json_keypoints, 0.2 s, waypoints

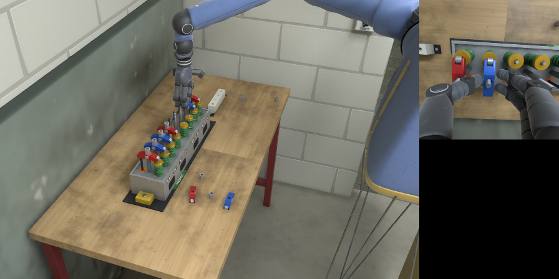R 917 -293 182, -1 1 -100, -3 100 1, 26, tips 0 -25 175, 15 23 178, -15 24 178. Base. Camera 251 1156 1162, 29 -75 -60, -93 -36 0
{"arm": {"points": [917.7, -293.9, 301.5, 917.7, -315.8, 181.3, 916.1, -269.9, 181.7], "thumb": [0.0, -24.9, 175.3], "index": [15.2, 23.4, 177.8], "middle": [-15.2, 23.6, 177.6]}, "base": [0.0, 0.0, 0.000]}

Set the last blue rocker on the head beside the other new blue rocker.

{"arm": {"points": [911.8, -288.0, 326.4, 912.3, -311.6, 206.1, 909.5, -261.9, 206.6], "thumb": [0.0, -26.4, 175.2], "index": [15.2, 25.1, 177.8], "middle": [-15.2, 25.3, 177.6]}}
